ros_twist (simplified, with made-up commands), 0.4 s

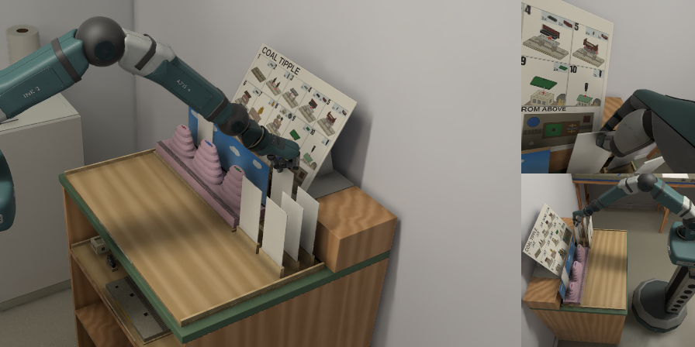R 797 -52 217, 27 29 -92, 85 -52 9, 0, tips 14 38 124, 17 51 125, 6 44 72. Camera -8 -1338 1161, 42 73 -54, 89 -46 7

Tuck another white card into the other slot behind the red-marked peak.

twist: {linear: {x: -0.002, y: 0.004, z: 0.223}, angular: {x: 0.00, y: 0.00, z: 0.00}}
gripper: {position: 0.000}
thumb: {thumb_x: 0.000, thumb_y: 0.000, thumb_z: 0.000}
index: {index_x: 0.000, index_y: 0.000, index_z: 0.000}
middle: {middle_x: 0.000, middle_y: 0.000, middle_z: -0.010}
